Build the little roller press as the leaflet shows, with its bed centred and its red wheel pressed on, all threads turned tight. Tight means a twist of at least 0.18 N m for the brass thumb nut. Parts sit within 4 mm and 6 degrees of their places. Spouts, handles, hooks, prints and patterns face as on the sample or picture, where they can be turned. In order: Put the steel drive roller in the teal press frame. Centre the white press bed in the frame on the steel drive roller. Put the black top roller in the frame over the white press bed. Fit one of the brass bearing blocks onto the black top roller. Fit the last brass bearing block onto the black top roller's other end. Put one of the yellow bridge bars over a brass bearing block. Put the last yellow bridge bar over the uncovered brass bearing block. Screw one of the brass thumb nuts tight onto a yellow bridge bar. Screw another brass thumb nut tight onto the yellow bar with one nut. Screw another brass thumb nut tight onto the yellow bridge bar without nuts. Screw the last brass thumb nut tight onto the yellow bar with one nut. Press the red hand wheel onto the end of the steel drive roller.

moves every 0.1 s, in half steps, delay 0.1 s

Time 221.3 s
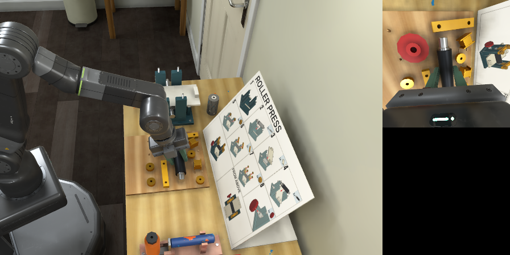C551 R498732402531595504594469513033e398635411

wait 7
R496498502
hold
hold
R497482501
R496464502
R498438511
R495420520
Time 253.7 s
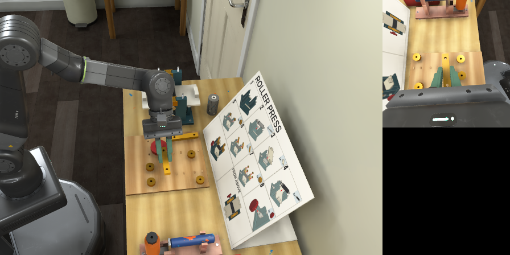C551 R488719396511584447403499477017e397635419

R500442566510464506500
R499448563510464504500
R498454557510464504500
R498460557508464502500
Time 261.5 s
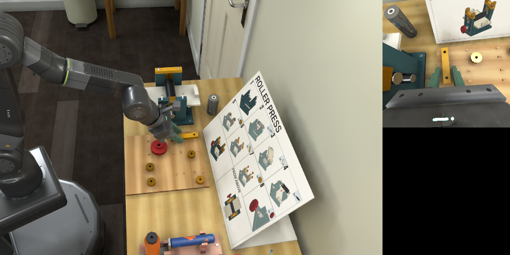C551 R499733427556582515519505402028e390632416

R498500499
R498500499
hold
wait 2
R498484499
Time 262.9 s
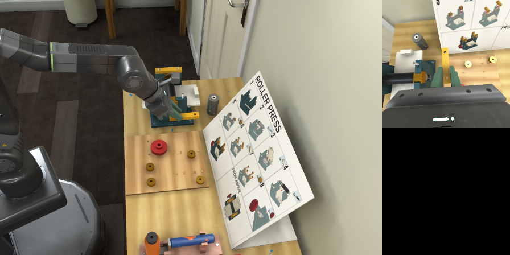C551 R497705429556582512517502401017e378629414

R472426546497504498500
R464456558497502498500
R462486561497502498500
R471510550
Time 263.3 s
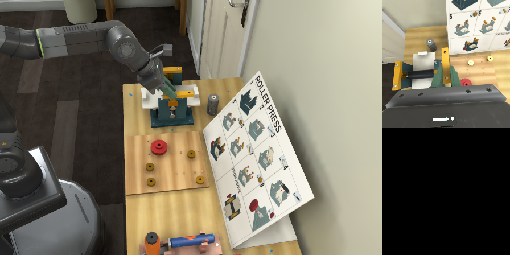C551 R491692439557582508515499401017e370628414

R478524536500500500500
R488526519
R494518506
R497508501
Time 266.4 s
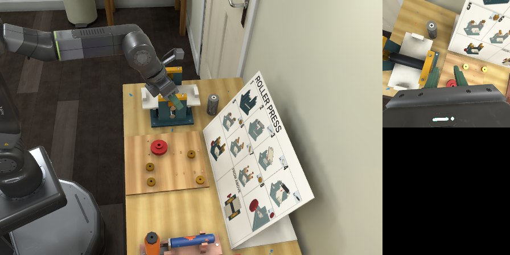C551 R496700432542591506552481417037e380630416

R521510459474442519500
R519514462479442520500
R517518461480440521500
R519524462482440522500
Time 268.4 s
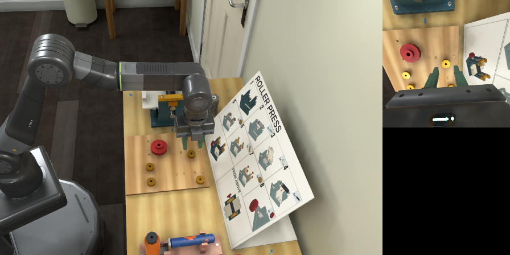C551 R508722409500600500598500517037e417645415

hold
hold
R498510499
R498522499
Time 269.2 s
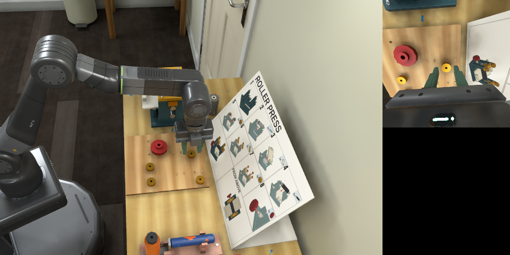C551 R508730409500600500598500517037e419647415

R497522501
R499514502
hold
R497500501
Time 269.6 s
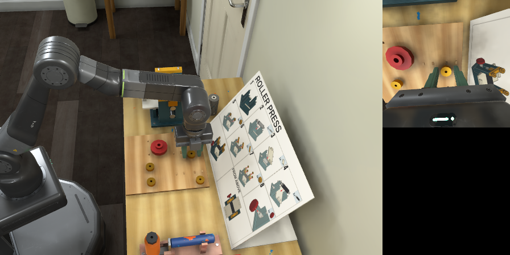C551 R508734409500600500598500517037e420647415

hold
hold
R498498499500500500463
hold
hold
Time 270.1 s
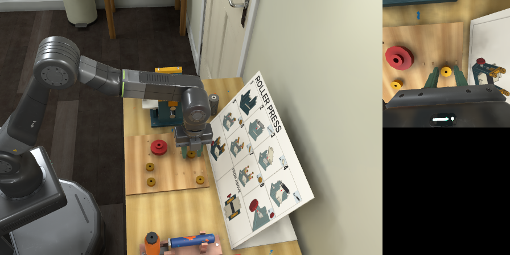C551 R508734409500600500598500517033e420647415

hold
hold
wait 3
R497482501
R498464503
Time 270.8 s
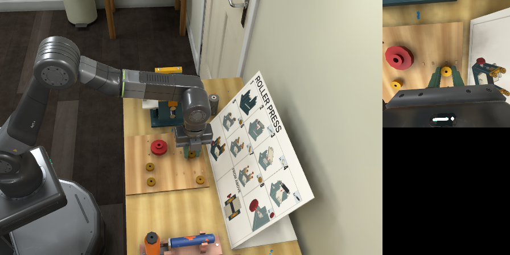C551 R508733409500600500598500517026e420647415

R495446511500494500500
R494436522500486500500
R491426541500472500500
R488422558500458500500
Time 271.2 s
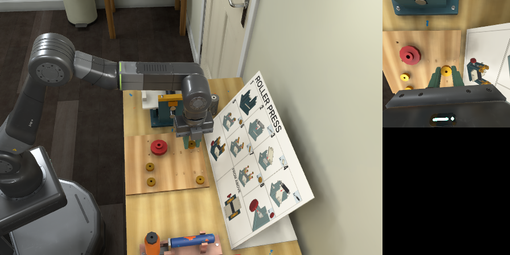C551 R507722413500600500597500525026e417645416

R485422570500444500500
R484422572500436500500
R484428575500430500500
R484436579500424500500
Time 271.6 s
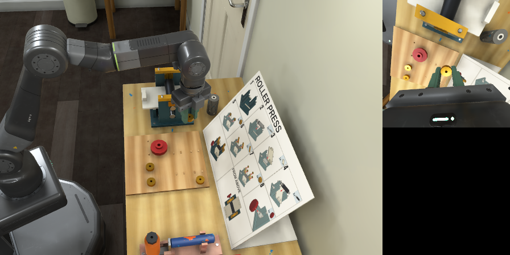C551 R504704429500600500573500568026e412643423

R483448586500420500500
R480458589502420501500
R480470593502420501500
R480480598502422501500
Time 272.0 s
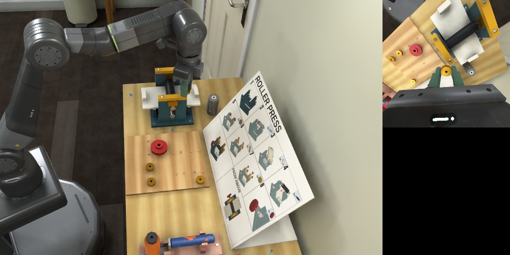C551 R501695446500600500529500596026e411643428

R479490602500430500500
R479496600500438500500
R481498592503448499500
R483502581503458499500
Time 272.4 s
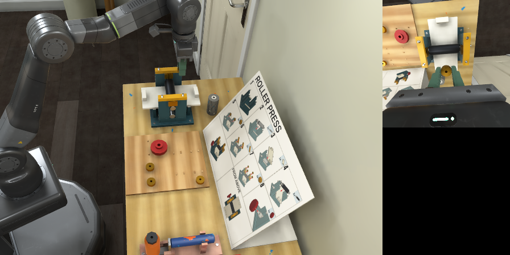C551 R497694470500600499475500597026e410646439

R486514562500472500500
R490522543500484500500
R495524523
R498518508
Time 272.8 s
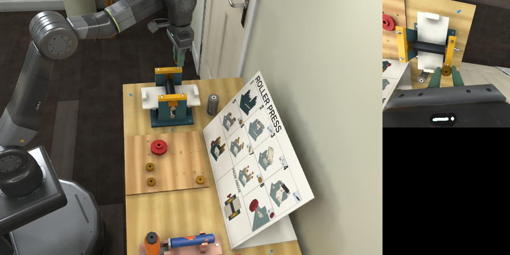C551 R495698480500600499461500592026e410648444

R497508501
hold
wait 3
R499500497
R500500496
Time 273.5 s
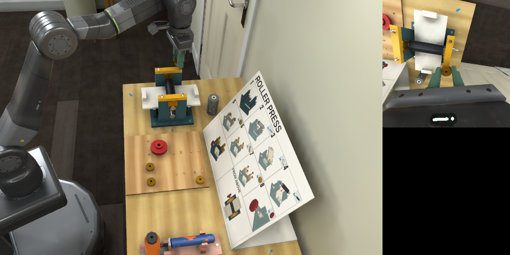C551 R495699480500600500462500592026e410648444

hold
hold
hold
R496502500
R496506500
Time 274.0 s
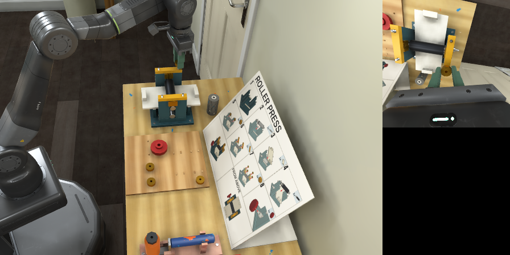C551 R495699480500600500462500592026e410648443

R498508499
R498508499
R498508499
R498506499
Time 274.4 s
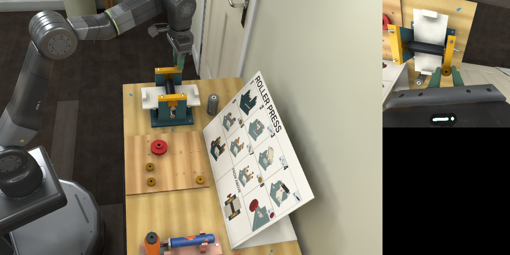C551 R495702480499600500462500592026e410647443

R498504499
hold
hold
R498502499500524500500
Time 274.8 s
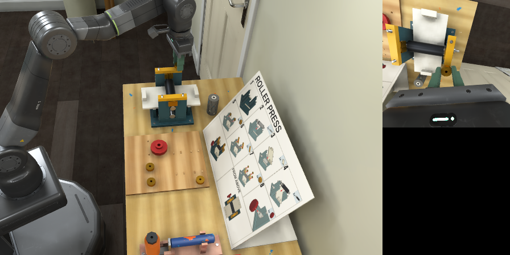C551 R495702480500600500462500592026e410647443

R498502499500552500500
R498502499500580500500
R498502499500602500500
R498502499500612500500
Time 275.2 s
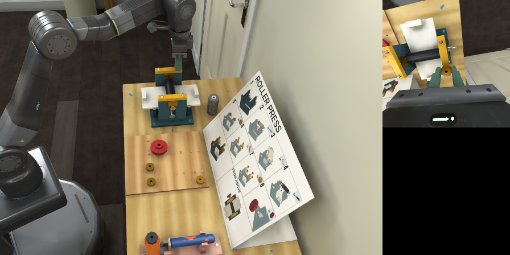C551 R495702480500600500505500600026e410647443

R498502499500614500500
R498502499498614499500
R498502499498614499500
R498502499500614500500
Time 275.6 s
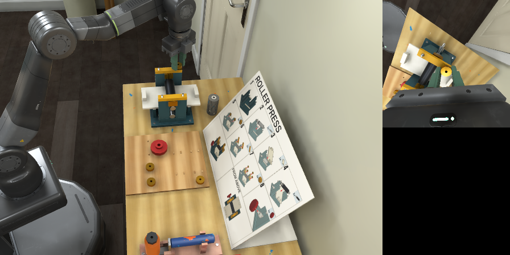C551 R495702480500600500577500564026e410647443

R498500499500614500500
R498500499500614500500
R498500499500612500500
R498500499500612500500
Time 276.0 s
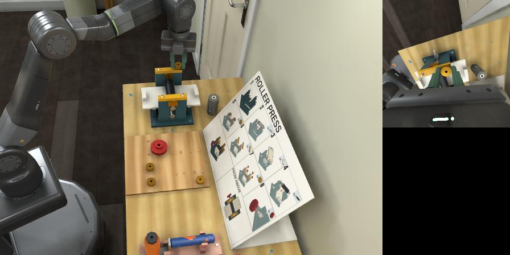C551 R495702480500600500599500485026e410647443

R498500499500612500500
R498500499500612500500
R498500499500612500500
R498500499500612500500
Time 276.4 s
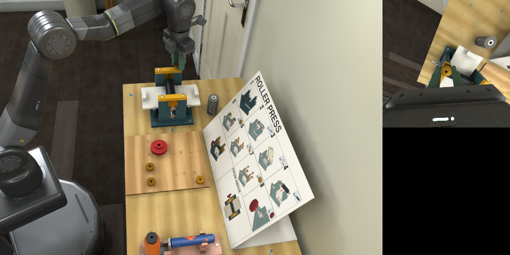C551 R495702480500600500556500417026e410647443

R498500499500612500500
R498500499500612500500
R498500499500614500500
R498500499500614500500
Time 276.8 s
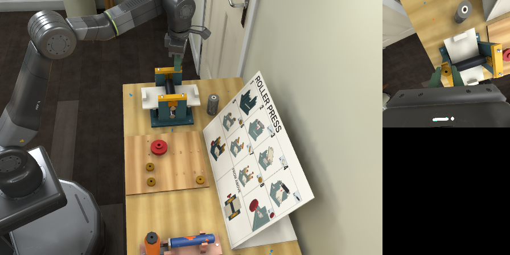C551 R495702480500600500476500403026e410647443

R498500499500612500500
R498500499500612500500
R498500499500612500500
R498500499500612500500
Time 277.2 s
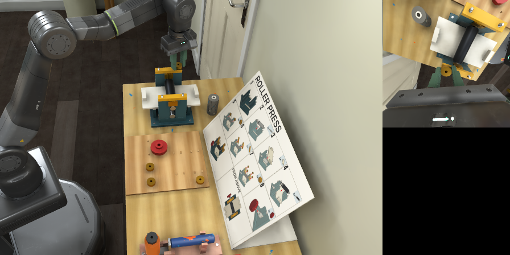C551 R495702480500600500407500462026e410647443

R498500499500608500500
R498500499500590500500
R498500499500568500500
R498500499500538500500
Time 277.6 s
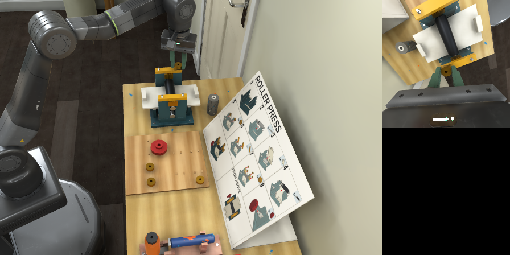C551 R495702480500600500403500523026e410647443

hold
hold
R498500499500500500510
R498500499500500500506
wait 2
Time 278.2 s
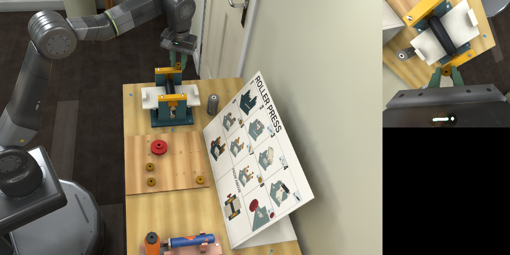C551 R495702480500600500406500533026e410647443

hold
hold
R498498499500496500500
R498498499500476500500
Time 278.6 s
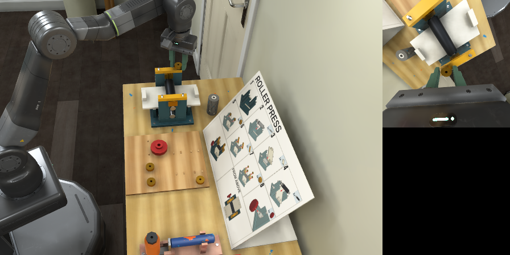C551 R495703480500600500406500533032e410647443

R498498499500450500500
R498498499500420500500
R498498499500398500500
R498498499500390500500
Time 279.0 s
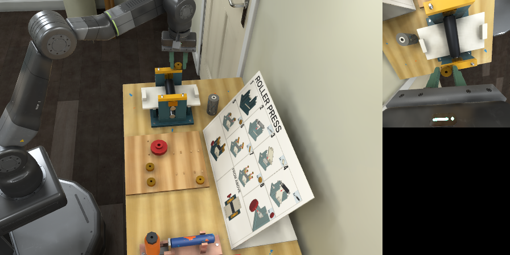C551 R495703480500600500402500478032e410647443

R498498499502388501500
R498498499502388501500
R498498499500388500500
R498498499500388500500
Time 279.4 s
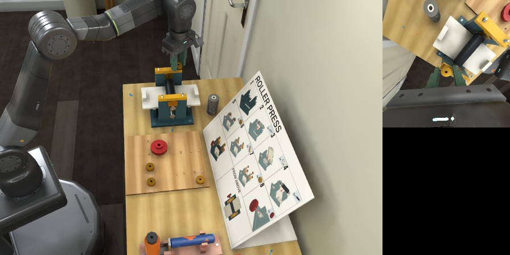C551 R495702480500600500450500413032e410647443

R498498499500388500500
R498500499500388500500
R498500499500388500500
R498498499500388500500
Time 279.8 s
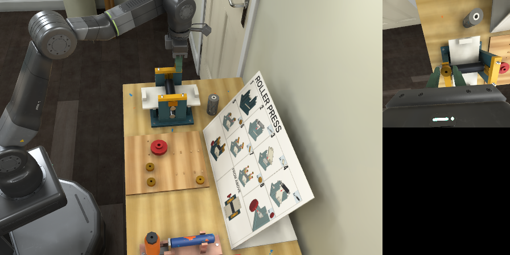C551 R495703480500600500530500405032e410647443

R498498499500388500500
R498498499500388500500
R498498499500386500500
R498498499500386500500
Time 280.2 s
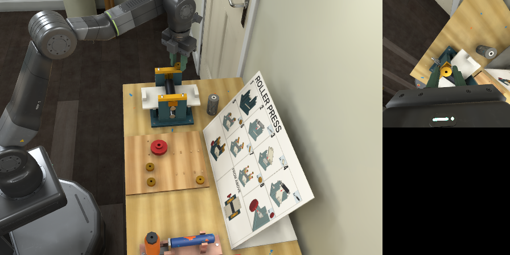C551 R495702480500600500586500449032e410647443

R498498499500388500500
R498498499502388501500
R498498499502388501500
R498500499500388500500
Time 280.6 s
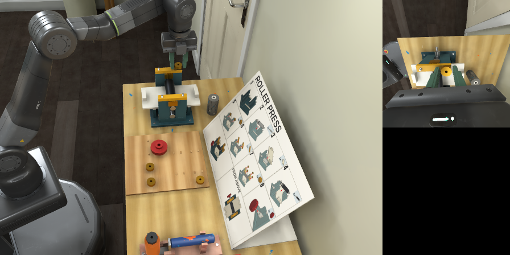C551 R495702480499600500592501540032e410647443

R498498499501388498500
R498498499501388498500
R498498499500388500500
R498500499500388500500
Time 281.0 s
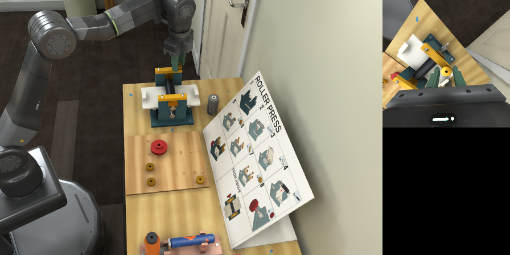C551 R495702480500600500542500591032e410647443

R500498500500392500500
R498498499500410500500
R498498499500432500500
R498498499500462500500
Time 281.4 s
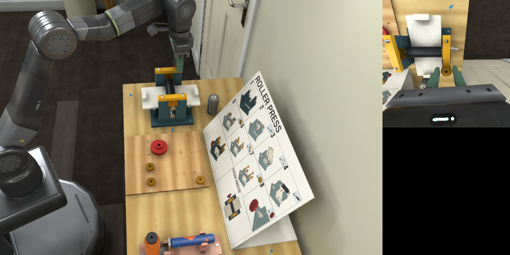C551 R495702480500600500471500596032e410647443

hold
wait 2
R498498499500500500468
hold
hold
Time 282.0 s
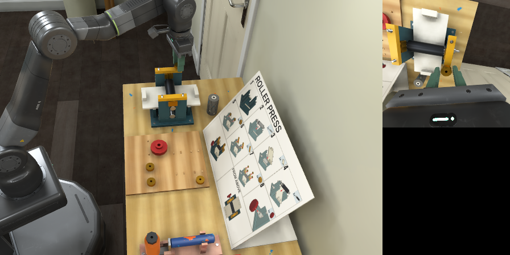C551 R495702480500600499461500592032e410648443

hold
hold
hold
R498500499501514498500
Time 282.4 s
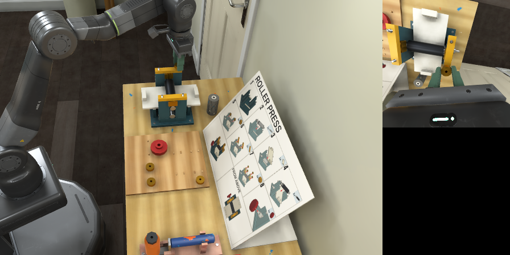C551 R495702480500600499461500592025e410648443

R498500499501536498500
R498500499500564500500
R498500499500592500500
R498500499500608500500
